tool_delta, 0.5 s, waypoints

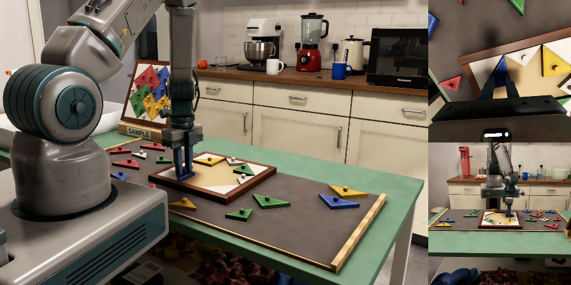R -86 381 1003, 1 100 0, 71 0 71, 24. Base. Camera 423, 0 29 96, 100 0 0

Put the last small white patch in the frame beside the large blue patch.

R502500486 B500500500
